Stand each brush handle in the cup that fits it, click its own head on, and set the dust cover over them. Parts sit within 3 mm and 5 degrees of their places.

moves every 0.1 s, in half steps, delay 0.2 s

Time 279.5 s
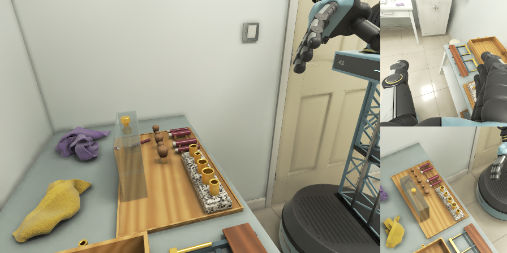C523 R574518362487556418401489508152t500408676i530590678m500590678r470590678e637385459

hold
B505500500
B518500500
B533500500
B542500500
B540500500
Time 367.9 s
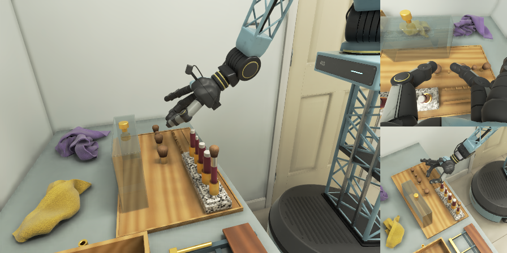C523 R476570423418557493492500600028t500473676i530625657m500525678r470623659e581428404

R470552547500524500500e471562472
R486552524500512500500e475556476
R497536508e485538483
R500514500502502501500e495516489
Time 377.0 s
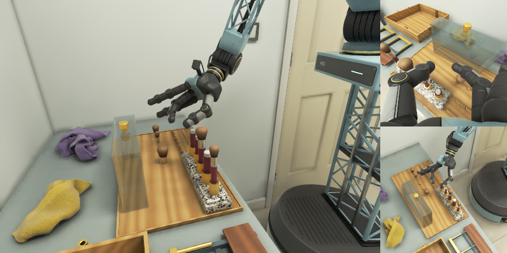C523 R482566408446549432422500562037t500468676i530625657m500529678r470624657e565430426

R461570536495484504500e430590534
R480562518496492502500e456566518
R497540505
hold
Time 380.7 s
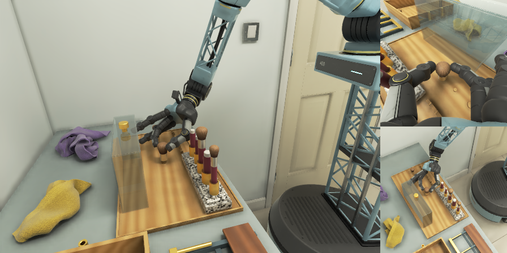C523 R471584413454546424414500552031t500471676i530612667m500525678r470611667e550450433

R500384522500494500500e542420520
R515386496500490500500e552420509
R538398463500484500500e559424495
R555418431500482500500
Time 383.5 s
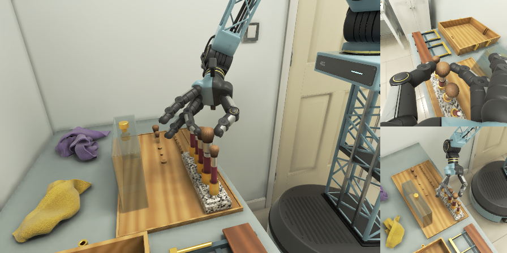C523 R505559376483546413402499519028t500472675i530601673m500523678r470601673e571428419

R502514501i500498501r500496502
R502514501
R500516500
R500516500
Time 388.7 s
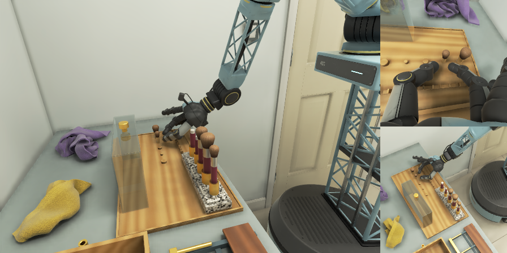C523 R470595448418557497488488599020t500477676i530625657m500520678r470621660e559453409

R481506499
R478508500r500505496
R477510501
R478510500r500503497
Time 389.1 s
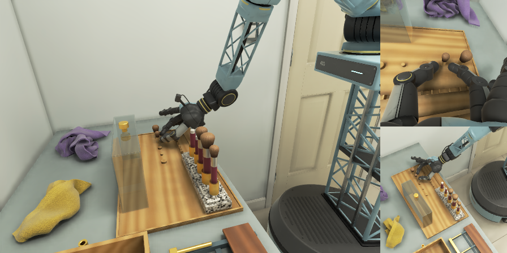C523 R466597447418557497488487598020t500477676i530625657m500520678r470623658e559456408

R483508500
R488506499
hold
hold
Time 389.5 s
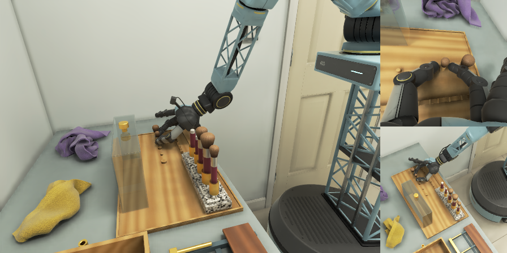C523 R462598447418557497488487598020t500477676i530625657m500520678r470625657e557458409

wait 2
R499502502t500501500m500499500
R499502502498500499500t500505500m500496500
Rm500495500
Rt500505500m500495500
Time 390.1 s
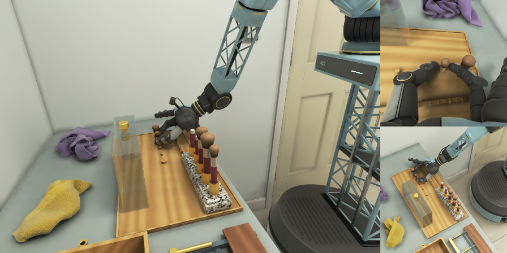C523 R462599448418557497488487598019t500478676i530625657m500520678r470625656e556458410

Rt500505500m500495500
R499500502t500501500m500499500
Rt500502499i500497503m500495498r500497503
Ri500493506r500493506
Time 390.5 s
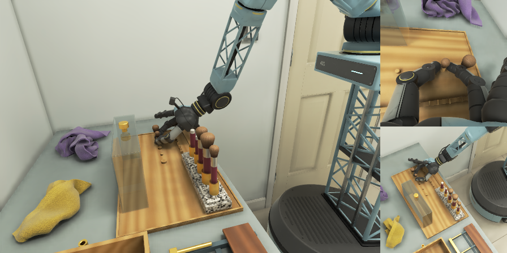C523 R462599447418557497488488598010t500482676i530625657m500516679r470625656e556458410

Rt500504499m500494498r500493506
Rr500494505
Rt500504499i500495504r500494504
Ri500495504r500495504
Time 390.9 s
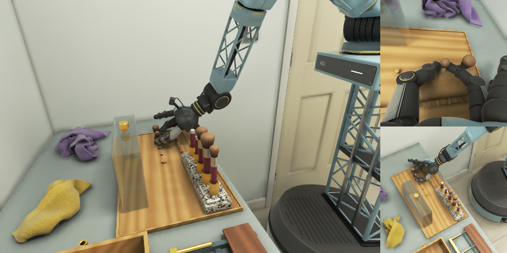C523 R462599448418557497488488599009t500482676i530619662m500515678r470618662e556458410

hold
Rr500496503
Rr500498501
R500488500e506494495
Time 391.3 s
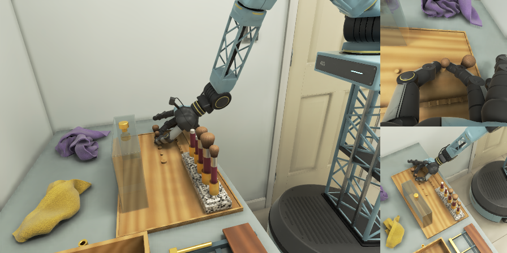C523 R462599448418557497488488599009t500482676i530614666m500515678r470613666e556458410

R500468500r500499500
R505446493500498500500
R511430484500490500500e528434512
R523426463500480500500
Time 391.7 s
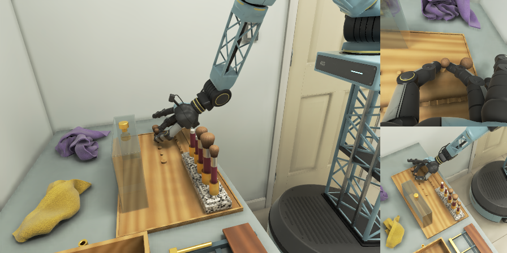C523 R462593447418557497488488598009t500482676i530614666m500515678r470611667e559452411

R538430439500470500500
R549438419500468500500e543432508
R554446408499470502500e549440495
R557452403500472500500e550446491
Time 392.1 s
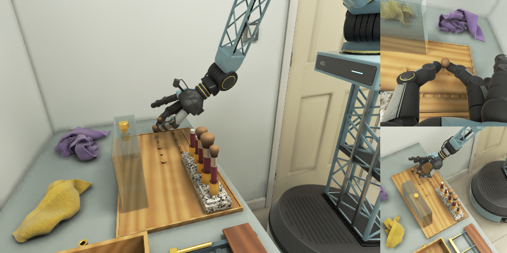C523 R471577433420557480467487594009t500483676i530614666m500515678r470611667e567437413

R556454405498474499500e552446492
R556454405498474499500e552448495
R556454405500474500500e552450499
R554460408500472500500e545458502
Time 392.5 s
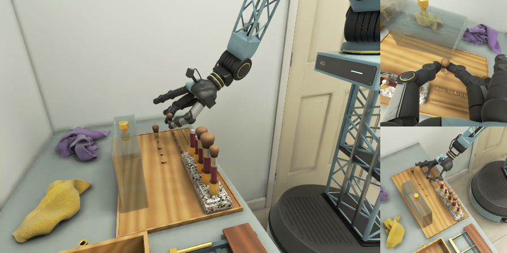C523 R482568415425557467453487587009t500483676i530614666m500515678r470611667e578426411

R551474416498470499500e531470504
R543494438498472499500
R538512466498480499500
R530520489498488499500
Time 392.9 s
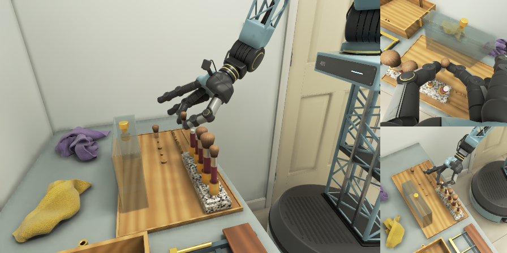C523 R493563398433557453436487576009t500483676i530614666m500515678r470611667e586419411

hold
hold
hold
hold
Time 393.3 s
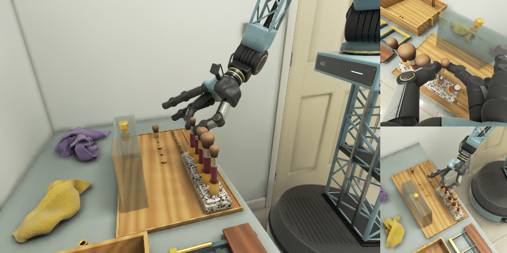C523 R497565396435557450432488573009t500483676i530614666m500515678r470611667e584420411

R507504507t500508497m500490496
R514508515498500499500t500513494i500498501m500482492r500497502
R513510516t500517493i500496503m500476489r500494504
R509510511t500516493i500494504m500475489r500492505
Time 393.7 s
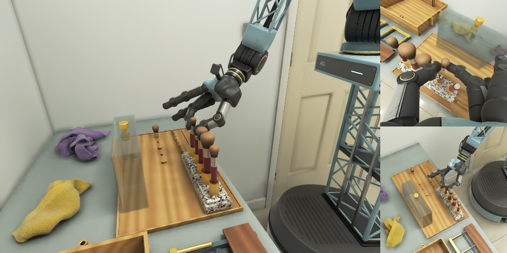C523 R498566397436557449432488573008t500484676i530613667m500515678r470610668e583420411

R507510505i500492505r500492505
R503508502i500495503r500492505
R500508500i500495503r500493504
R500510500i500495503r500495502e495512489
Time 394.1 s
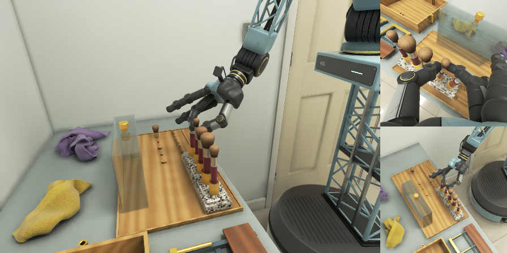C523 R500568399436557449432489573007t500484675i530606671m500514678r470601673e582422411

R500512500
R500514500
R499516502r500498501
R500516500
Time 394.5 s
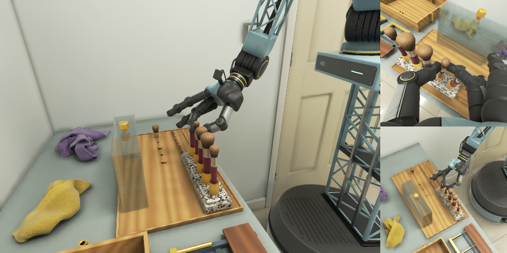C523 R499570399436557449432489573006t500484675i530601674m500514678r470596676e581424410

R500516500
R502512501
R502510501
hold
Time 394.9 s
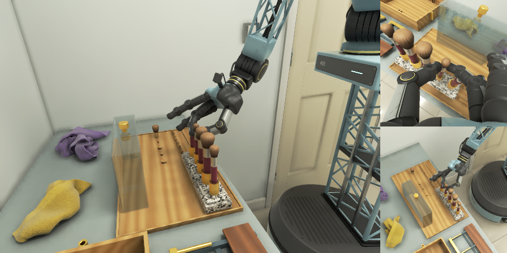C523 R499572399435557449432489573006t500485675i530601674m500514678r470594677e579426409

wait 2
R500506500t500507497m500487495
R500504500t500501500m500499500
R500504500t500499500m500501500
hold
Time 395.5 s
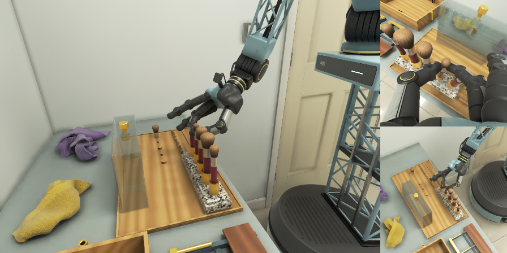C523 R499572399435557449432489573008t500484675i530601674m500515678r470594677e579426409

R500500500t500499500
Rt500499500m500500499
Rt500496500m500503500
Rm500503499
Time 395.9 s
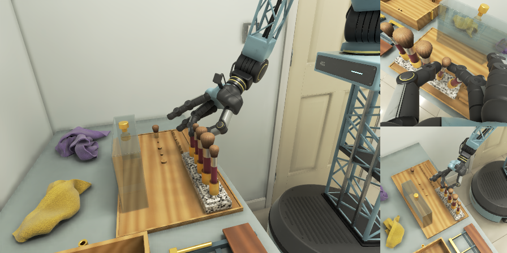C523 R499572399436557449432489573011t500482676i530601674m500517678r470594677e579426409

hold
R507496505i500511493m500501500r500515492
R516488511i500514491r500520489
R522482518499500502500i500514491r500520488e511484505
